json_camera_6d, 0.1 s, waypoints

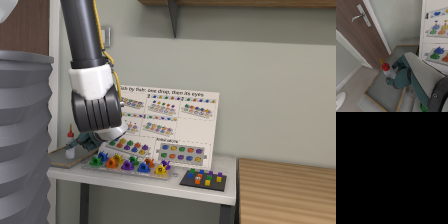R -340 116 1083, -86 50 10, 4 -13 99, 14, tips 15 26 124, 15 66 126, 7 44 68, -10 40 60, -21 40 54. Base. Camera 336, 6 -99 -13
{"arm": {"position": [-0.340, 0.116, 1.083], "rotation": [-0.508, -0.856, -0.095, 0.042, -0.135, 0.990], "gripper": 0.014, "thumb": [0.015, 0.026, 0.124], "index": [0.015, 0.066, 0.126], "middle": [0.007, 0.044, 0.068], "ring": [-0.010, 0.040, 0.060], "little": [-0.021, 0.040, 0.054]}, "base": [0.000, 0.000, 0.000]}

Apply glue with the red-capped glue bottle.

{"arm": {"position": [-0.340, 0.110, 1.082], "rotation": [-0.510, -0.855, -0.097, 0.040, -0.137, 0.990], "gripper": 0.000, "thumb": [0.016, 0.038, 0.122], "index": [0.016, 0.056, 0.123], "middle": [0.007, 0.044, 0.065], "ring": [-0.010, 0.041, 0.057], "little": [-0.021, 0.040, 0.053]}, "base": [0.000, 0.000, 0.000]}
